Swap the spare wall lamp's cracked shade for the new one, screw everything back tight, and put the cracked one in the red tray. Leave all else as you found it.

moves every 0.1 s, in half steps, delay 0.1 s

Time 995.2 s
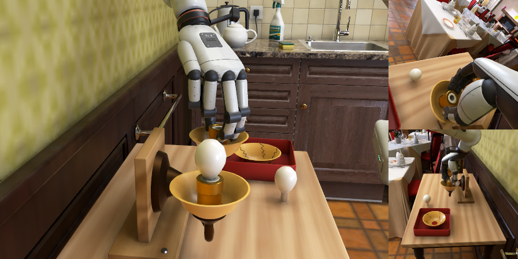C520 R512567433498600500549501413043t521534677i534598678m509598678r486557594l470556584e594482482

R503498499501470496500
hold
hold
hold
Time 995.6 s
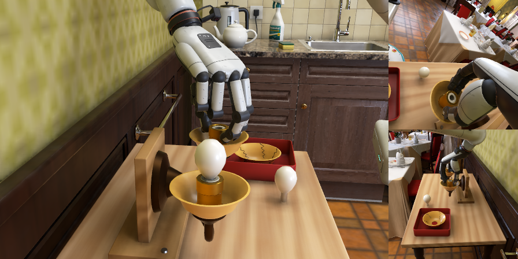C520 R512567433500600500564500423043t521534677i534598678m509598678r486557594l470556584e587489479

hold
hold
R504500501
hold
R504498501
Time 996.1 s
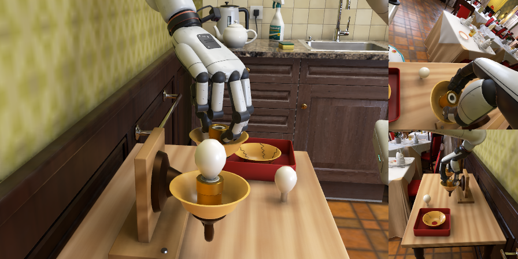C520 R512567433500600500564500423043t521534677i534598678m509598678r486557594l470556584e587489478

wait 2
Rt501502500m500499500
Rt501507500i500496500m500495500
hold
Rt500502500i500496500m500495500
R504498501500502500500t500500499i500496500m500495500
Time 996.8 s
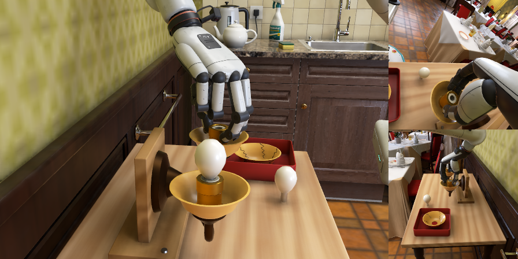C520 R512567433500600500564500423035t522538677i534595678m509595678r486557594l470556584e587489478

Ri500496500m500500499
R502498501500504500500i500495500
R501498503500524500500i499500500m500499500
R503498503500546500500t501510498i499497499m500494499r500500498l500500499
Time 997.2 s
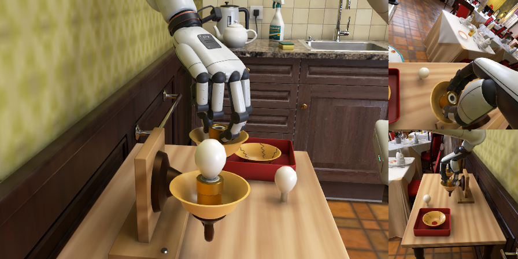C520 R512567433501600500561500421035t521536677i534591678m509594677r486557594l470556584e588488479

R503496503499566502500t501517496i499493498m500491498r500500496l501500496
R502496501499580504500t502523494i499489497m500488496r500500496
R502496501499588504500r500500496l501501496
R502496501499590504500i498490497m499488496r500500496l501501496
